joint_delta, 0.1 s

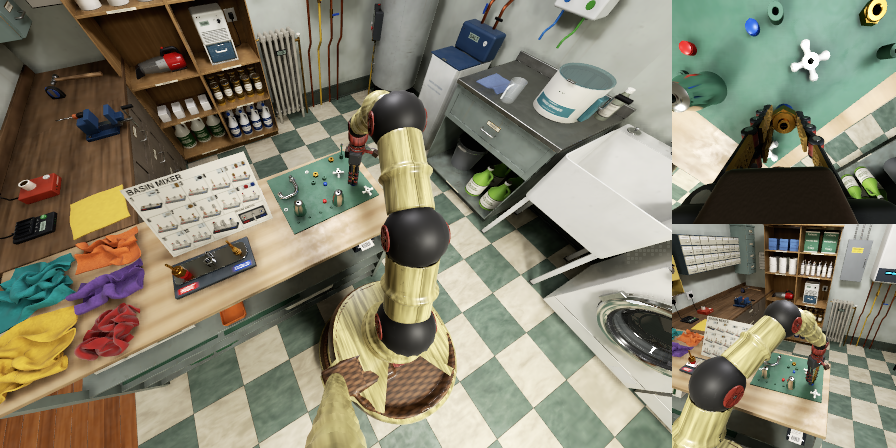R joints 16 34 25 73 0 48 -72, 679 -187 49, -1 1 -100, 82 -57 -1, 35. Torso joints 245. Base. Camera 42 164 860, 46 -19 -87, -38 -93 0

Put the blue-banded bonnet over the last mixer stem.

R495477495511500517466491 B500500500
